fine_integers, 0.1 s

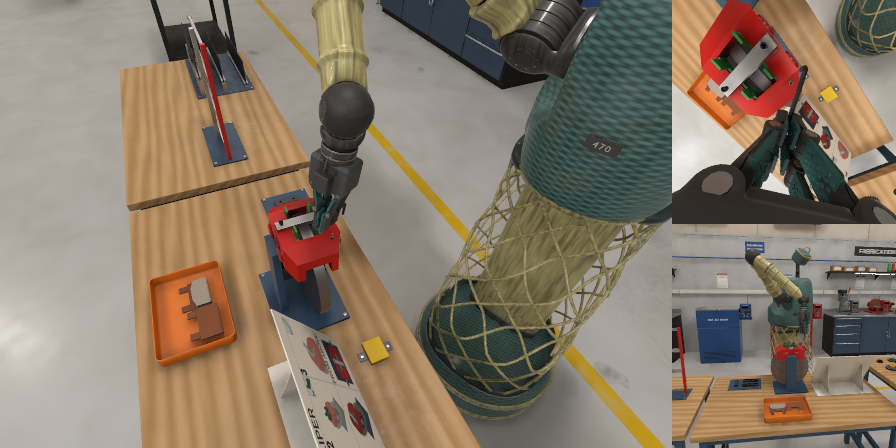R 618 -334 413, 15 -7 -99, -15 98 -9, 4. Base. Camera 986 34 944, -51 -47 -72, -68 73 1
61763,-33376,41333,-2402,29821,-1189,355,0,0,0

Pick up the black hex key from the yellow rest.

62070,-37938,39876,-2230,31028,-295,0,2,0,-1
